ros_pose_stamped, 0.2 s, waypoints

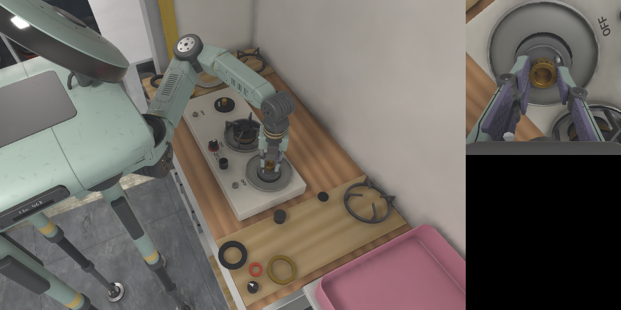R 557 -149 922, 0 0 -100, -76 65 0, 31. Base. Camera 112 -599 1763, 34 51 -79, 83 -56 -1
pose: {position: {x: 0.5565, y: -0.1486, z: 0.9216}, orientation: {x: 0.417, y: -0.909, z: -0.001, w: 0.001}}
gripper: {position: 0.0310}
base: {forward: 0.0000, left: 0.0000, turn_left: 0.000}

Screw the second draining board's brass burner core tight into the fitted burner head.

pose: {position: {x: 0.5565, y: -0.1486, z: 0.9166}, orientation: {x: 0.417, y: -0.909, z: 0.000, w: 0.001}}
gripper: {position: 0.0000}
base: {forward: -0.0002, left: 0.0000, turn_left: 0.000}
